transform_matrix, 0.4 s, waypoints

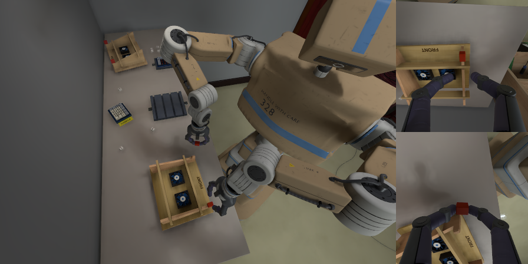R 333 -201 95, 0 -1 -100, -69 72 0, 16, tips 0 -16 145, 0 16 145. L 466 38 161, 23 -12 -97, 37 93 -3, 30, tips 0 24 146, 0 -23 146. Base. Camera 613 84 841, -37 -37 -85, -76 65 4
right matrix: -0.725 -0.689 0.000 0.333 -0.689 0.725 -0.006 -0.201 0.005 -0.004 -1.000 0.095; gripper: 0.016; thumb: 0.000 -0.016 0.145; index: 0.000 0.016 0.145
left matrix: -0.899 0.372 0.230 0.466 0.354 0.928 -0.119 0.038 -0.258 -0.026 -0.966 0.161; gripper: 0.030; thumb: 0.000 0.024 0.146; index: 0.000 -0.023 0.146
base: 0.000 0.000 0.000

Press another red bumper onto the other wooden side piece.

right matrix: -0.486 -0.874 -0.005 0.370 -0.874 0.486 -0.012 -0.174 0.013 -0.001 -1.000 0.121; gripper: 0.001; thumb: 0.000 0.004 0.136; index: 0.000 -0.012 0.131
left matrix: -0.899 0.373 0.230 0.466 0.354 0.928 -0.120 0.038 -0.258 -0.027 -0.966 0.160; gripper: 0.031
